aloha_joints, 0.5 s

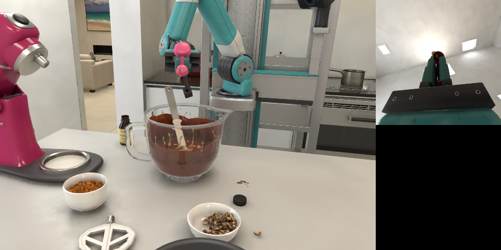R joints 49 25 144 -79 -25 -76, 642 -202 317, 97 25 -8, -25 97 -1, 9. Torso joints 775. Camera 1377 -13 418, -92 -22 -32, -23 97 1
[0.848, 0.429, 2.512, -1.382, -0.444, -1.320, 0.10, 0.775]

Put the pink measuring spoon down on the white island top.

[0.806, 0.435, 2.512, -1.386, -0.446, -1.433, 0.00, 0.775]
